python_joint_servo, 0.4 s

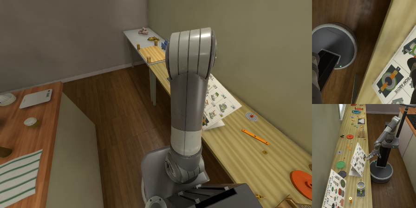R joints -6 20 -39 117 1 57 12, 468 -212 196, 0 0 -100, 36 -93 0, 152, tips 0 -93 176, 30 124 157, 0 91 178, -30 125 157. Torso joints 861. Base. Head -16 52. Camera 13 136 826, 60 -17 -78, -28 -96 0
arm.servo_j([-0.112, 0.345, -0.677, 2.036, 0.014, 1.000, 0.210])
arm.gripper.move(0.152)
arm.move_thumb(0.000, -0.093, 0.176)
arm.move_index(0.030, 0.124, 0.157)
arm.move_middle(0.000, 0.091, 0.178)
arm.move_ring(-0.030, 0.125, 0.157)
torso.move(0.861)
base.move(0.000, 0.000, 0.000)
head.move(-0.282, 0.900)

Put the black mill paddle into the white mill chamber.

arm.servo_j([-0.111, 0.346, -0.677, 2.035, 0.016, 1.000, 0.209])
arm.move_thumb(0.000, -0.092, 0.176)
arm.move_ring(-0.030, 0.125, 0.156)
base.move(-0.123, -0.001, 0.014)
head.move(-0.280, 0.899)
